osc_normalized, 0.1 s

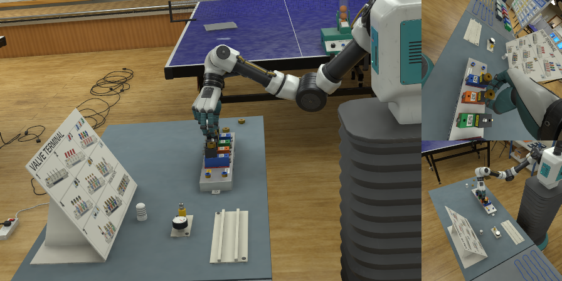R 522 -275 126, 1 0 -100, 35 94 0, 18, tips 13 31 124, 23 63 125, 5 63 125, -10 43 56, -22 42 51. Base. Camera 370 1517 795, 8 -93 -36, -99 -6 -9

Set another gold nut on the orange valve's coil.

[0.000, 0.000, 0.000, 0.000, 0.000, 0.000, 0.95, 0.000, 0.000, 0.000, 0.000, 0.000, 0.000, 0.000, 0.000, 0.000, 0.000, 0.000, 0.000, 0.000, 0.000, 0.000, 0.000, 0.000, 0.000]
